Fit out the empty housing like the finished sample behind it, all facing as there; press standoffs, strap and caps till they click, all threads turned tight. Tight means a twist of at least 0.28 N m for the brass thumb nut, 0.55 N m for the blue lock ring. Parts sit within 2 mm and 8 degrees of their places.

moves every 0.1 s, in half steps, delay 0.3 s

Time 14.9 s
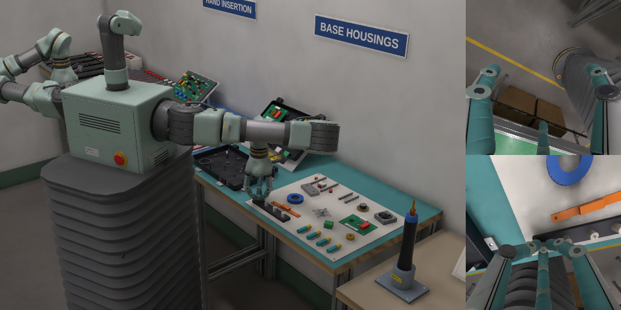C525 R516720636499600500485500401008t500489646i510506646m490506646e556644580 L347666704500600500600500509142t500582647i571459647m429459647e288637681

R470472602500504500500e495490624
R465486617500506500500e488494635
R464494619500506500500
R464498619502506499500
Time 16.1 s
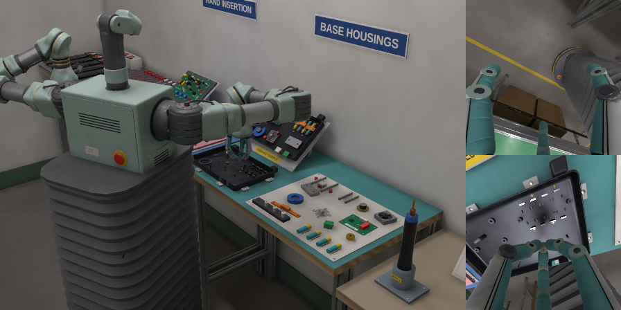C525 R499712696500600499474499404008t500489646i510506646m490506646e542642638 L347666704500600500600500509142t500582647i571459647m429459647e288637681

R466498618502506499500
R469502619502506499500
R471516606
R476538584502504499500
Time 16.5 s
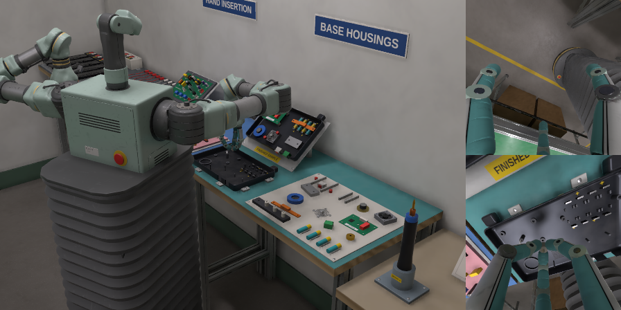C525 R492712719500600499470499405008t500489646i510506646m490506646e527643655 L347666704500600500600500509142t500582647i571459647m429459647e288637681

R485550553
R496548524
R501532506 L502496496
R503514498
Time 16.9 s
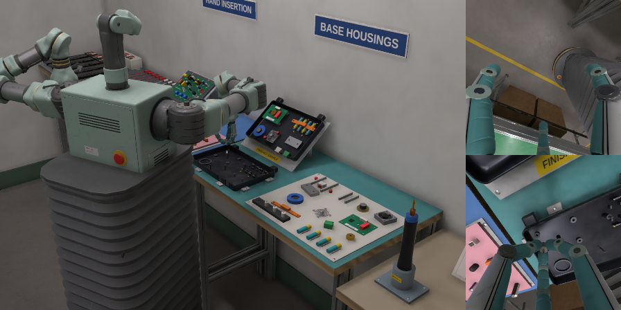C525 R488719734500600499468499405008t500489646i510506646m490506646e509647667 L347666704500600500600500509142t500582647i571459647m429459647e288637681

hold
R500498496
hold
hold
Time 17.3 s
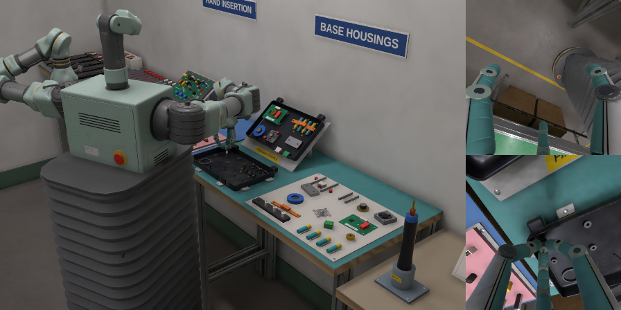C525 R488722735500600500468500405008t500489646i510506646m490506646e507650668 L347666704500600500600500509142t500582647i571459647m429459647e288637681

hold
R500500496
R500504496
R501506497
R501508497
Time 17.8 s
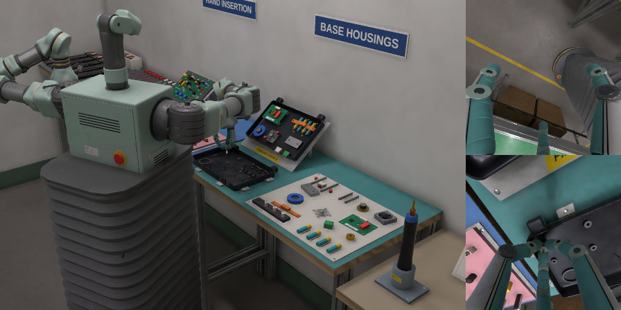C525 R488722735500600500468500405008t500489646i510506646m490506646e507650668 L347666704500600500600500509142t500582647i571459647m429459647e288637681

R501506497
hold
Ri490493493
hold
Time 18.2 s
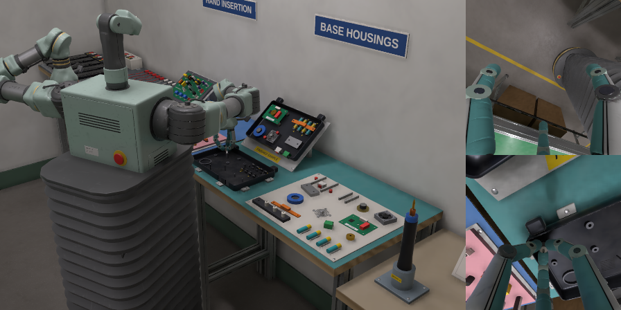C525 R488724735500600500468500405008t500489646i510506646m490506646e507651668 L347666704500600500600500509142t500582647i571459647m429459647e288637681

hold
R501500497t500515492i481489487m519489487
R501504497t500524484i470483475m530483475
R501512497t500528480i466480469m534481469
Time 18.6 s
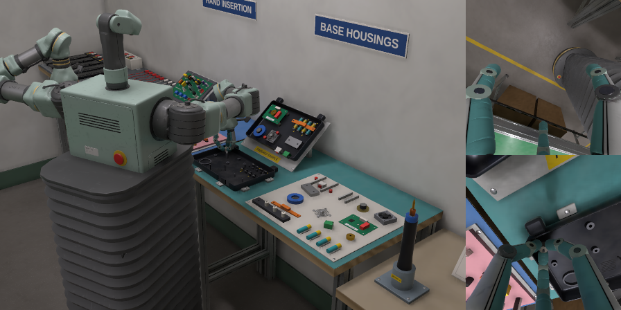C525 R488724735500600500468500405008t500489646i511505646m490506646e507651668 L347666704500600500600500509142t500582647i571459647m429459647e288637681

R501520495m533480469
R501528495t500527482
R501534495
R501538495500500500500t500527481i466481470m533480470
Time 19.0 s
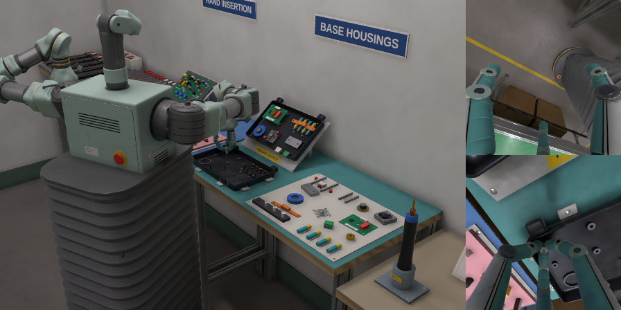C525 R488725735500600500468500405005t500490645i510505645m491506645e507652668 L347666704500600500600500509142t500582647i571459647m429459647e288637681

R501540495
R501540495
R501538495
R501528495
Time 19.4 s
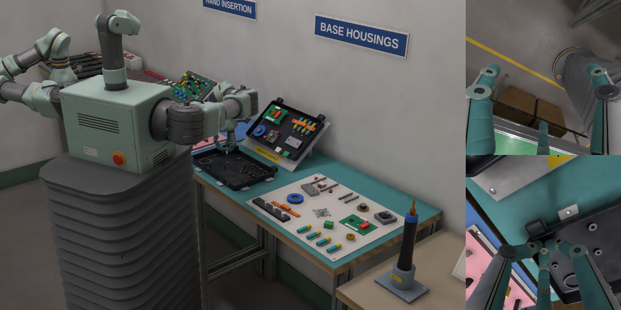C525 R488725735500600502468502405005t500491645i510506645m491506645e506652668 L347665703500600500600500509142t500582647i571459647m429459647e289637681

R501516495
R501506495
R501498495
hold
R500498496
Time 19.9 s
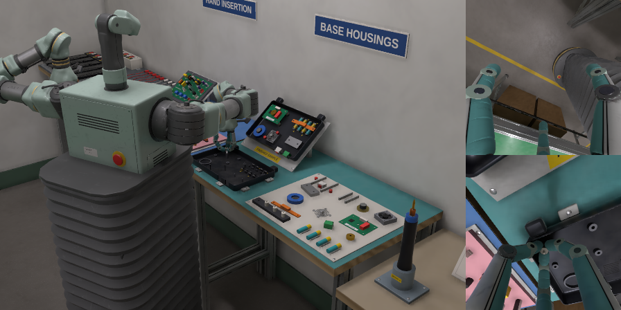C525 R488725735500600501468501405005t500491644i510506645m491507645e506652668 L347666704500600500600500509142t500582647i571459647m429459647e289637681

hold
hold
hold
Rt500521487i473484479m527484479
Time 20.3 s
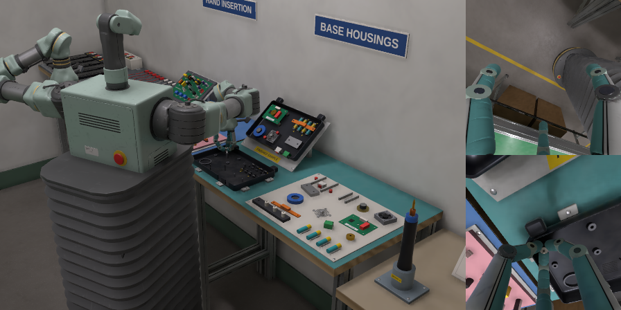C525 R488725735500600500468500405005t500490645i510506645m491506645e507651668 L347666704500600500600500509142t500582647i571459647m429459647e288637681

Rt500508496i490494494m510494494
Rt500499500i501500500m499500500
Rt500498500i501501500m499501500
Rt500498500i502501500m498501500
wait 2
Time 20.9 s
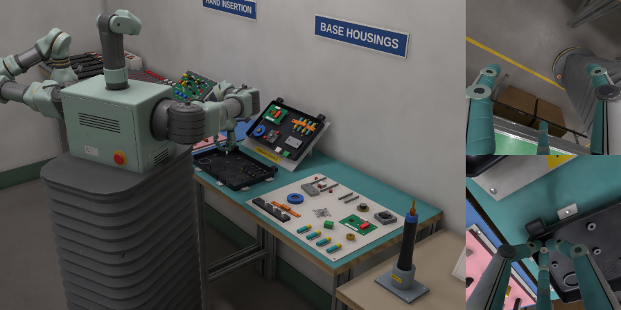C525 R488725735500600500468500405010t500488646i512506646m489507646e507651668 L347666704500600500600500509142t500582647i571459647m429459647e288637681

hold
R500496496m499500500
R500488496
R501480497
R501470497t500500499
R501468497
R501476495t500498500i501501500m499501500
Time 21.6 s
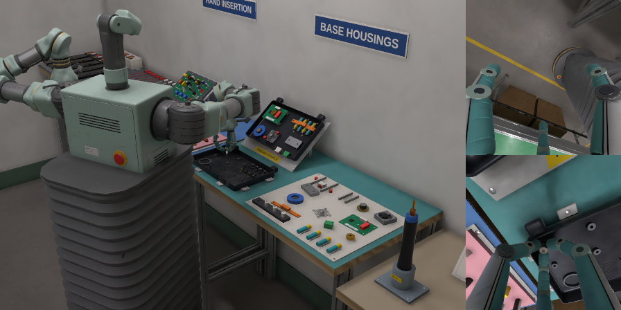C525 R488724735500600500468500405012t500487646i513507646m488508645e508651668 L347666704500600500600500509142t500582647i571459647m429459647e288637681

Rt500497501m498501500
Ri502501501m498501501
Rt500498501i501501501
Rm499500501
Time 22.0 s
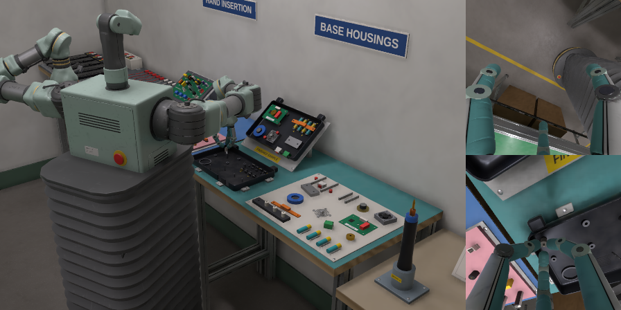C525 R488720734500600500468500405015t500485645i514508646m487508645e509648667 L347666704500600500600500509142t500582647i571459647m429459647e288637681

R501496497t500498501i501501500m498500500
R501484495i501501500
R503470486
R512462462t500499500
R521464434500498500500
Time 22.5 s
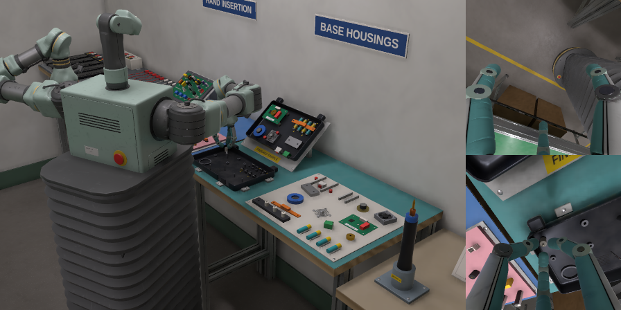C525 R488719734500600500468500405019t500482647i515509646m485509646e509648667 L347666704500600500600500509142t500582647i571459647m429459647e288637681

R529476405
R535486388499496503500
R537496380499494503500
R539498379498494501500
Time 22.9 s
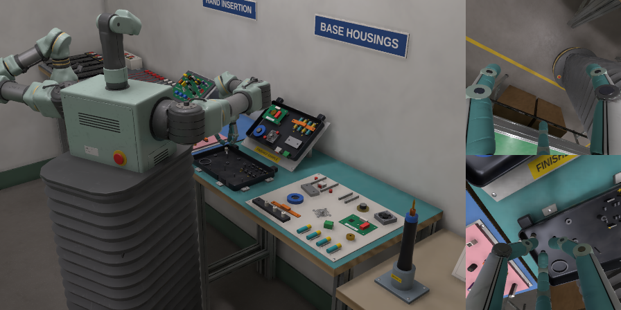C525 R491713724501600501469501405021t500482647i516509647m484509646e521643660 L347666704500600500600500509142t500582647i571459647m429459647e288637681

R538498377498494501500
R539498379498494501500
R539498379498492501500
R539498379
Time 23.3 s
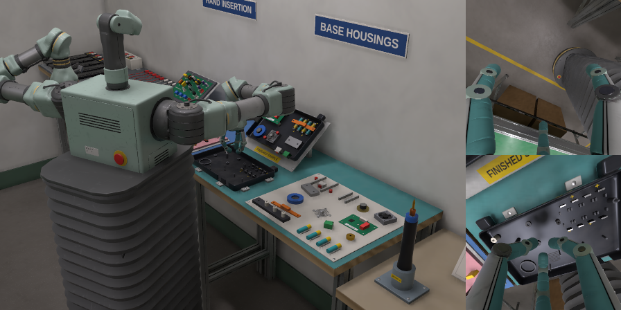C525 R498713702500600501472501404021t500482647i516509647m484509646e537642644 L347666704500600500600500509142t500582647i571459647m429459647e288637681

R539498379499494498500
R537498380499494498500
R536498378498492501500
R539498379498494501500
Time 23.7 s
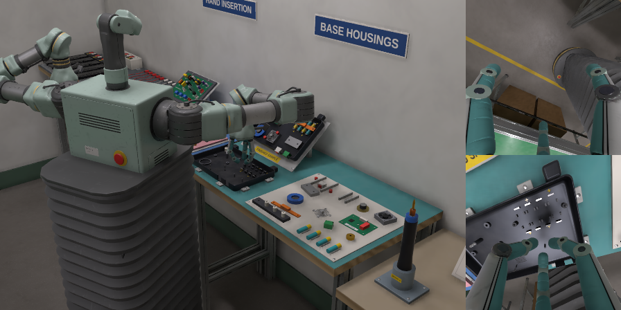C525 R507713677500600501476501403021t500482647i516509647m484509646e549642625 L347666704500600500600500509142t500582647i571459647m429459647e288637681

R539498379498494501500
R539498379500494500500
R537498380500494500500
R537500382500494500500
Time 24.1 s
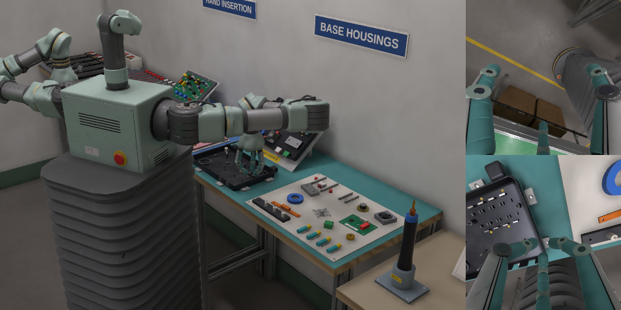C525 R514713654500600500480500402021t500482647i516509647m484509646e555641602 L347666704500600500600500509142t500582647i571459647m429459647e288637681

R533504392
R528510406497496499500
R520516437
R512522465
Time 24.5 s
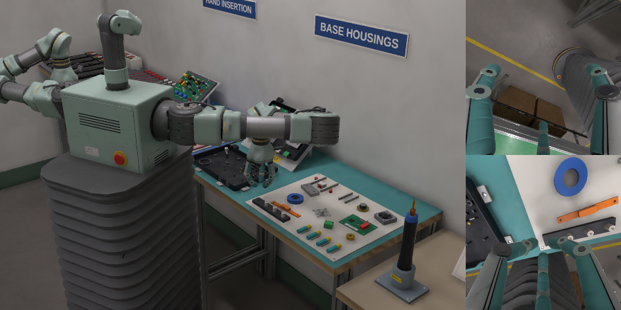C525 R520713636500600501483501401021t500482647i516509647m484509646e556640576 L347666704500600500600500509142t500582647i571459647m429459647e288637681

R505516485
hold
hold
hold
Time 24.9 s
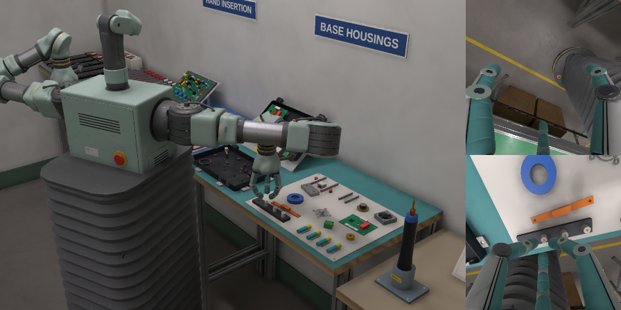C525 R523717627500600500485500401021t500482647i516509647m484509646e554641566 L347666704500600500600500509142t500582647i571459647m429459647e288637681

hold
hold
R498498501
hold
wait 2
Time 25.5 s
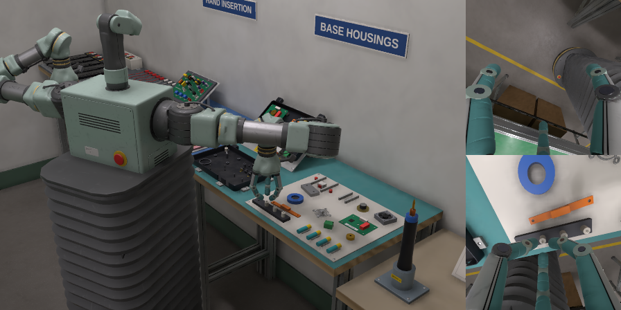C525 R523717627500600500484500401021t500482647i516509647m484509646e554641566 L347666704500600500600500509142t500582647i571459647m429459647e288637681

R499506498
R499514498
R499522498501500502500
R501524497
R501524497
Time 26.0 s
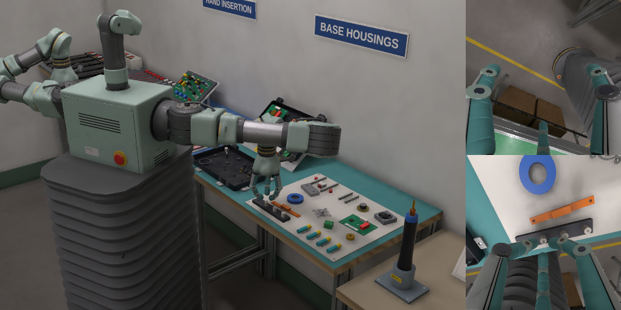C525 R522718627500600500484500401021t500482647i516509647m484509646e554641567 L347666704500600500600500509142t500582647i571459647m429459647e288637681

R499520498
R499512498
hold
hold
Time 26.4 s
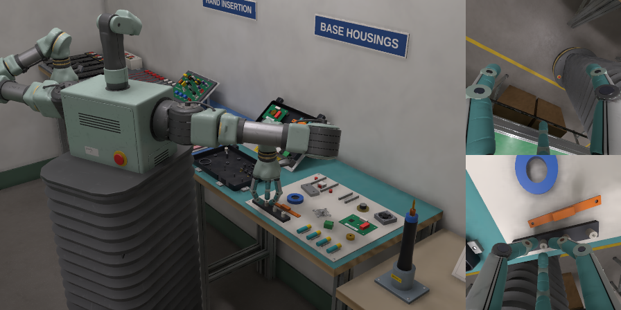C525 R522722627499600500484500401021t500482647i516509647m484509646e554643567 L347666704500600500600500509142t500582647i571459647m429459647e288637681

hold
Rt500505500i496497500m504498500
hold
Rt500505500i496497500
Rt500505500i495497500m504498500
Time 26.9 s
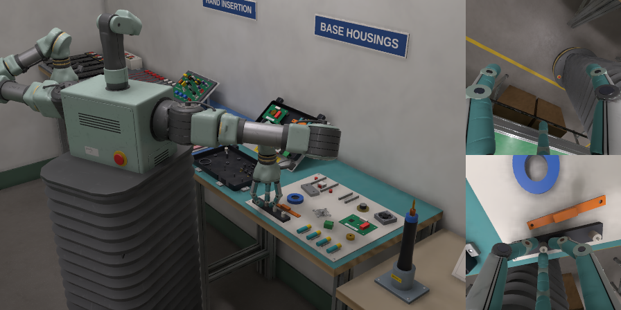C525 R522724627499600500484500401017t500484647i514508647m485508646e554643568 L347666704500600500600500509142t500582647i571459647m429459647e288637681

Rt500505500i495498500m504498500
Rt500500499i499500500m502499501
Rt500503498i495497497m504498498
Rt500507496i491495494m508495495
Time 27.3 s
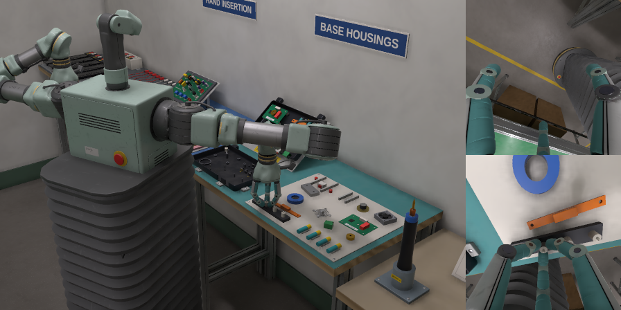C525 R523723627499600500484500401010t500488647i511506648m488507647e554643568 L347666704500600500600500509142t500582647i571459647m429459647e288637681

Rt500510496i488493493m511494493
Rt500509496
R499492498
R499482498
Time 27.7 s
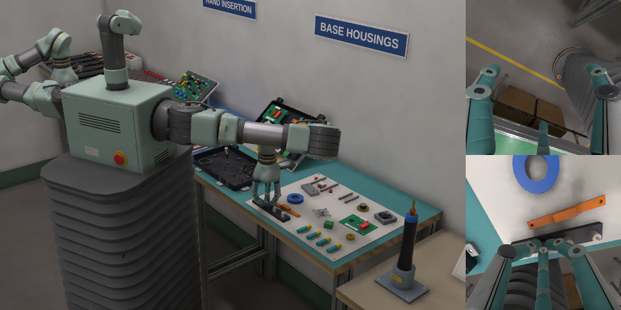C525 R522723627499600500484500401008t500488646i510506647m489506646e554643568 L347666704500600500600500509142t500582647i571459647m429459647e288637681

R498464504
R495448510502502499500
R484444531
R470452562500504500500
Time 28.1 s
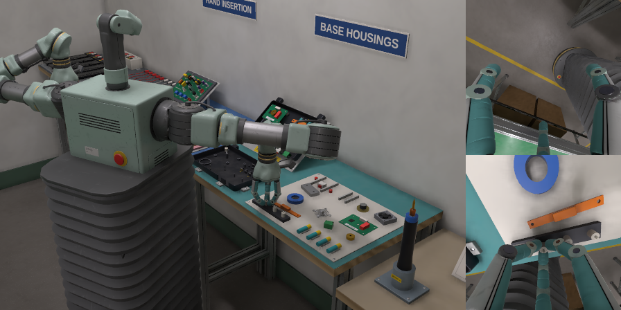C525 R522721627499600500484500401008t500489646i510506647m489506646e554642567 L347666704500600500600500509142t500582647i571459647m429459647e288637681

R459468590498506501500
R452484606498508501500
R448494608500508500500e497504646
R447498609502508499500e488500643
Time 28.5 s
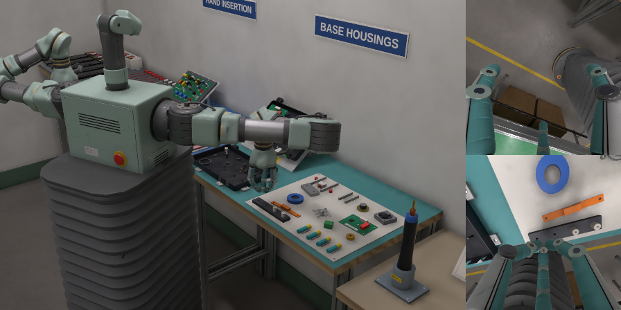C525 R517712640500600500481500402008t500489646i510506647m489506646e556641580 L347665704500600500600500509142t500582647i571459647m429459647e288637681

R448496608502508499500e476504638
R448496608500508500500e471508627
R448498608500510500500e462508623
R448500608500510500500e457510615
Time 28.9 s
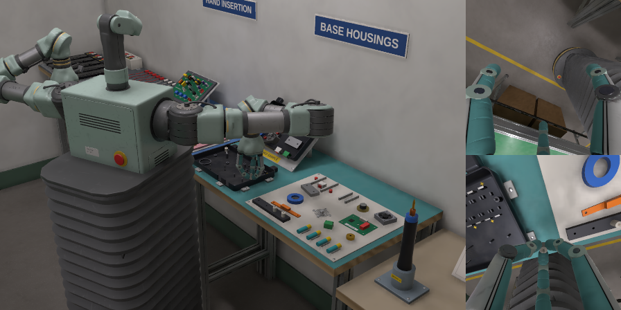C525 R508712658500600500477500403008t500489646i510506647m489506646e555641606 L347666704500600500600500509142t500582647i571459647m429459647e288637681

R449498610503510501500e449506610
R449498610503508501500e443508604
R451498609502508499500
R450496607502508499500
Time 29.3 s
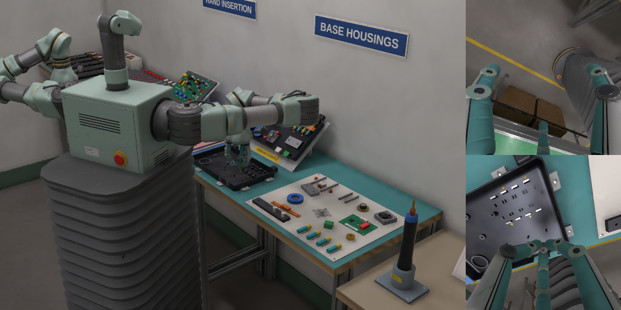C525 R499712679500600499471499404008t500489646i510506647m489506646e547643629 L347666704500600500600500509142t500582647i571459647m429459647e288637681

R450496607502510499500
R448498608501508502500
R451500609501508502500
R450504607502506499500
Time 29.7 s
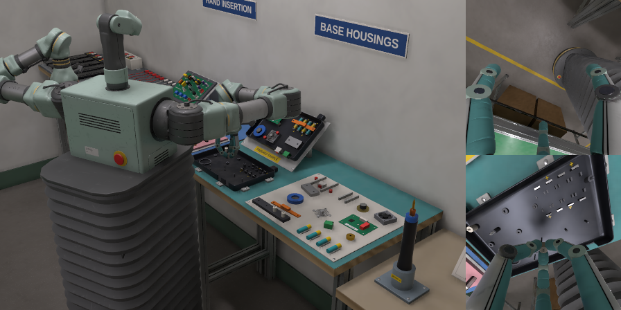C525 R489712700500600500465500406008t500489646i510506647m489506646e534643647 L347666704500600500600500509142t500582647i571459647m429459647e288637681

R456516594502506499500
R466538572502506499500i490493494
R480548545
R492546521
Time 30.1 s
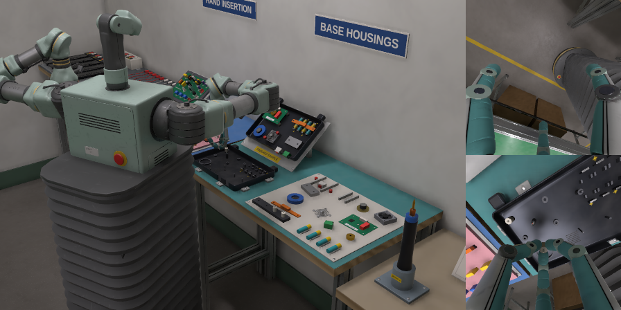C525 R479713721500600499461499408008t500489646i510506647m489506646e518644662 L347666704500600500600500509142t500582647i571459647m429459647e288637681

R499530505
hold
R501502497
hold
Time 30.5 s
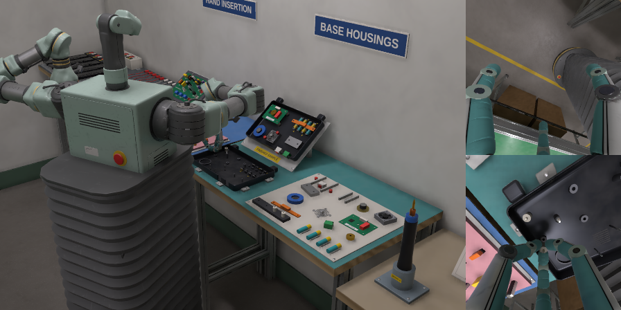C525 R477722727500600499460499409008t500489646i510506647m489506646e511650666 L347666704500600500600500509142t500582647i571459647m429459647e288637681

hold
hold
hold
R501496495
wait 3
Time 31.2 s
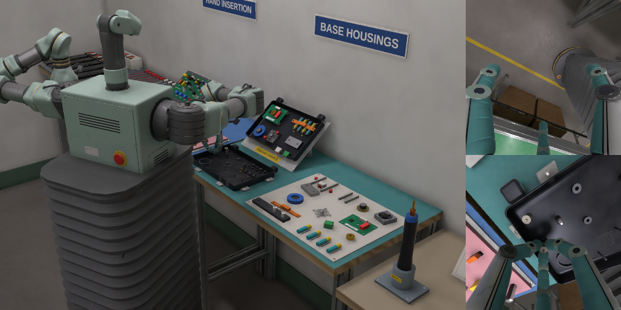C525 R477722727500600500460500409008t500489646i510506647m489506646e511650666 L347666704500600500600500509142t500582647i571459647m429459647e288637681

R502502496
R502506496
R502510496
R501510497
hold
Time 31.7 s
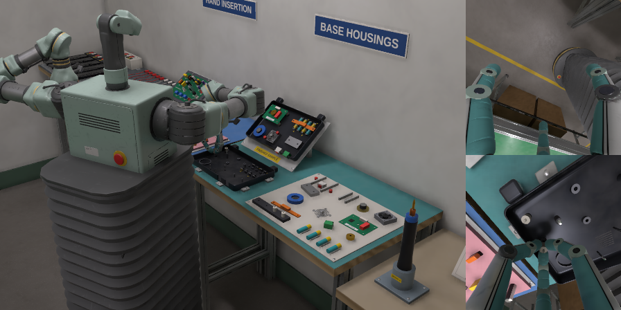C525 R477722727500600500460500409008t500489646i510506647m489506646e511651666 L347666704500600500600500509142t500582647i571459647m429459647e288637681

hold
hold
R501502497t500515492i481488487m518488487
R501504497t500525484i470482475m529482475
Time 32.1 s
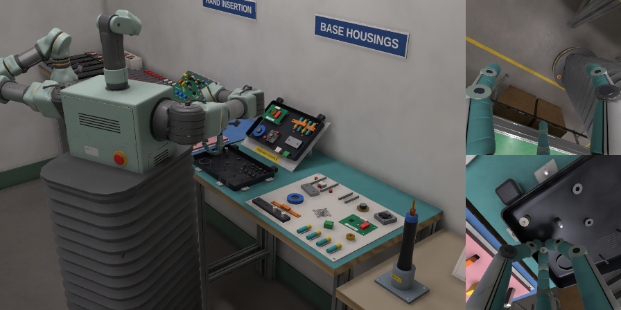C525 R477724727500600500460500409008t500489646i510506647m490506646e511652666 L347666704500600500600500509142t500582647i571459647m429459647e288637681

R501512497t500529480i466480468m533480469
R501520497t500528480i466480468
R501528497
R501536497500502500500t500528480i465481468m532481471
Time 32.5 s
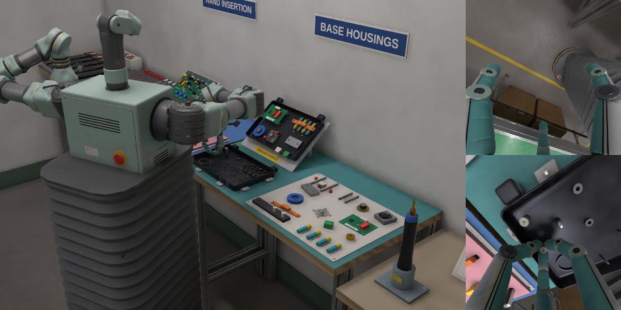C525 R477724727500600500460500409006t500489646i510505646m490506645e511652666 L347666704500600500600500509142t500582647i571459647m429459647e288637681

R501540497
R501542497
hold
R501540495
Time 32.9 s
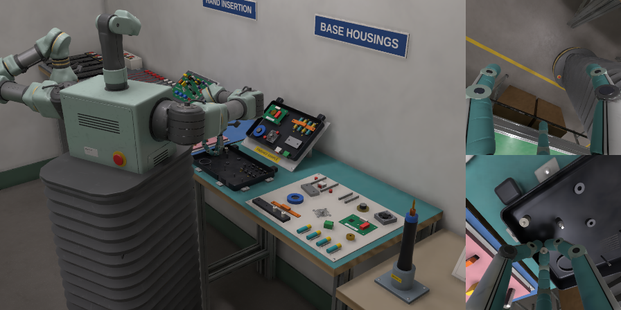C525 R477725727499600501459501409005t500490645i510505646m492507645e511653665 L347665703500600500600500509142t500582647i571459647m429459647e289637681

R501530495
R501518495
R501508495
R500500496
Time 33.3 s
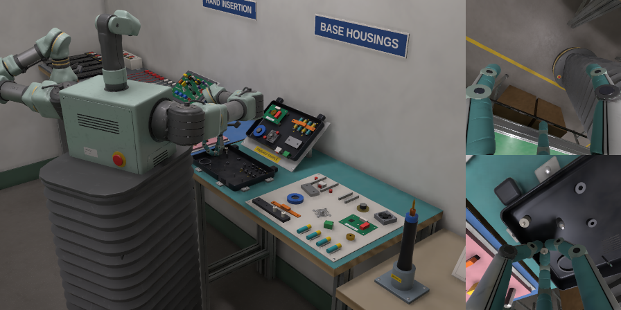C525 R477725727498600502459501409005t500491645i510505646m492508645e511653665 L347665703500600500600500509142t500582647i571459647m429459647e289637681

R500498496
hold
hold
Rt500521486i472484478m525483479
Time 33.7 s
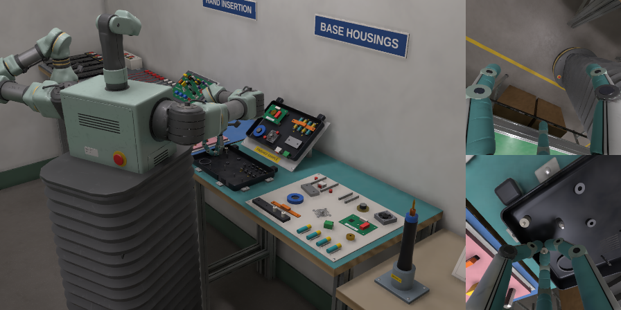C525 R477725727499600500459500409005t500490645i510505646m492508645e511652666 L347666704500600500600500509142t500582647i571459647m429459647e289637681

Rt500508496i489494494m510494494
Rt500499500i500501500m500501500
Rt500499500i501501500m498502500
Rt500498500i502502500m498502500
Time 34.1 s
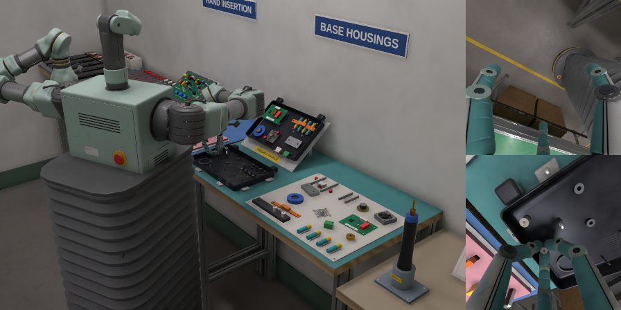C525 R477725727500600500459500409008t500489646i511505646m491508645e511652666 L347666704500600500600500509142t500582647i571459647m429459647e288637681

hold
Rt500499499m498501500
Rm498501500
R500498496
R501490497
R501480497m497501501
R501470497m499500501
R501466497m501500500
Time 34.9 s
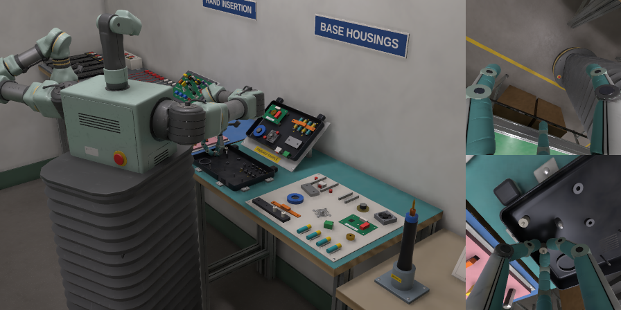C525 R477725727500600500459500409013t500486645i513507646m489510645e511652665 L347666704500600500600500509142t500582647i571459647m429459647e288637681

R501474497t500499501i501501500m500499500
Rt500498501m499499500
Rt500497501i502501500m498499501
Rm498500501
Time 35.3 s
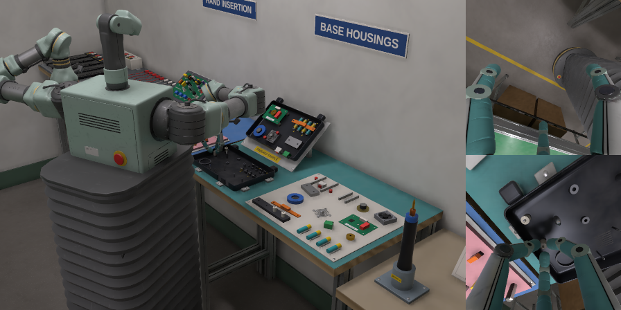C525 R477720727500600500459500409014t500486645i513507646m488510645e512649666 L347666704500600500600500509142t500582647i571459647m429459647e288637681

R501498497m498500501
R501496497t500498500i501501500m498500500
R501484495m498500500
R504472488500498500500
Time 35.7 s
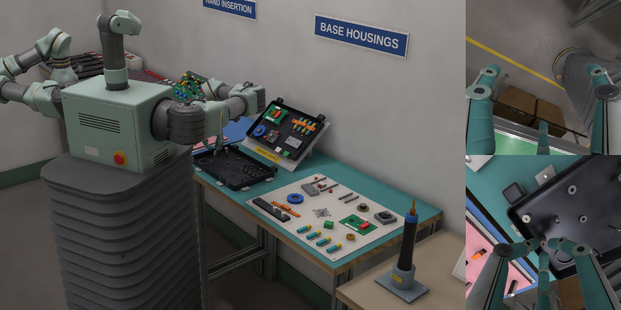C525 R477720727500600500459500409018t500483646i515508646m486509646e512649666 L347666704500600500600500509142t500582647i571459647m429459647e288637681

R515464467
R528464441500496500500
R540476415500496500500
R549486398500494500500
R552496389500494500500e583504424
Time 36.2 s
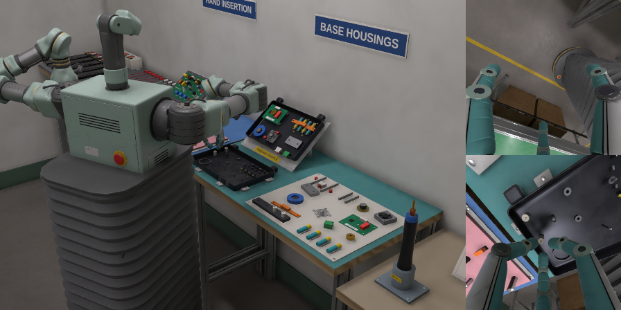C525 R479715723500600500460500408020t500481646i516509646m484509646e517645662 L347666704500600500600500509142t500582647i571459647m429459647e288637681

R553498386498492501500
R551498387498492501500
R552498389498492501500
R552498389500492500500
